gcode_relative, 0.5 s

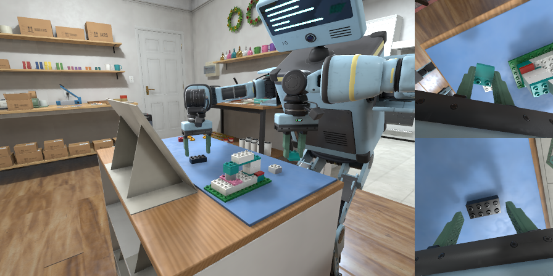R 565 -235 51, 0 0 -100, 96 -29 0, 77. L 443 95 98, 0 0 -100, 77 -64 0, 30. Base. Camera 1013 414 304, -59 -77 -24, -79 61 -2

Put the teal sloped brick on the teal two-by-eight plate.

T2 G91 G1 X61.6 Y-28.2 Z31.0 A0.2 B0.1 C-19.2 S0.0
